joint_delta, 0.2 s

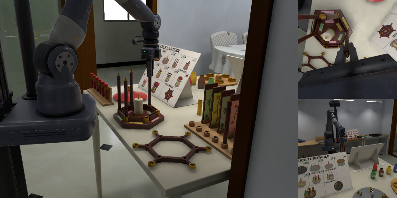R joints -36 34 90 0 56 64, 416 261 196, 0 0 -100, 47 88 0, 13. Torso joints 541. Base. Camera 216 -892 483, 16 93 -33, 99 -16 1

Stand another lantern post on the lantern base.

R500505502501492499494 B500500500
